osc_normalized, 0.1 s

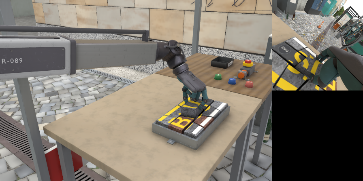R 752 -397 92, 0 0 -100, -11 -99 0, 46, tips 14 16 122, 24 76 123, 6 77 123, -8 28 64, -17 31 56. Base. Camera -90 -652 533, 77 48 -41, 52 -85 -2

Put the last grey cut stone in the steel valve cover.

[0.000, -0.001, -0.017, 0.000, 0.000, 0.000, 0.34, 0.000, 0.000, 0.000, 0.000, 0.000, 0.000, 0.000, 0.000, 0.000, 0.000, 0.000, 0.000, 0.000, 0.000, 0.000, 0.000, 0.000, 0.000]
